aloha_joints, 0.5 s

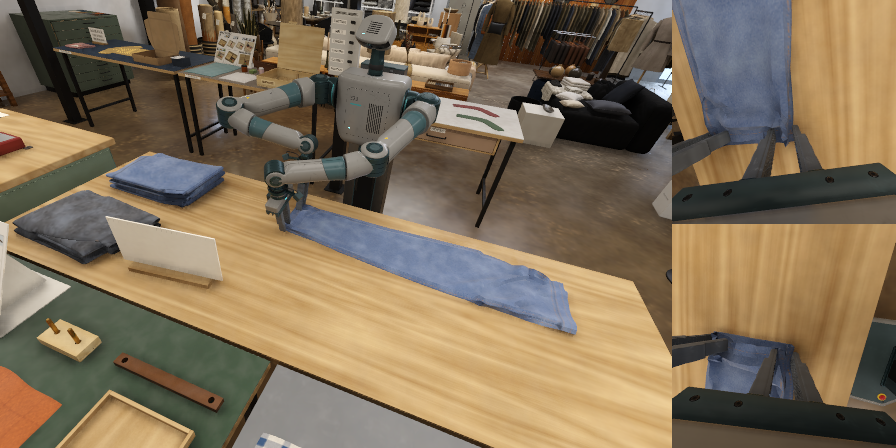R joints 84 37 -103 132 -118 82 9, 481 -139 837, 22 0 -97, -97 -1 -22, 26. L joints 79 -10 -88 49 -89 93 -31, 624 -138 838, -23 0 -97, 97 0 -23, 31. Torso joints 684. Base. Camera 1506 341 1617, -76 -24 -61, -35 93 8
[1.379, -0.169, -1.529, 0.858, -1.562, 1.619, -0.538, 0.24, 1.463, 0.643, -1.804, 2.306, -2.066, 1.440, 0.149, 0.20, 0.684, 0.000, 0.000, 0.000]

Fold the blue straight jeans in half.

[1.374, -0.184, -1.524, 0.817, -1.543, 1.640, -0.562, 0.19, 1.456, 0.641, -1.812, 2.320, -2.123, 1.453, 0.172, 0.16, 0.684, 0.000, 0.000, 0.000]
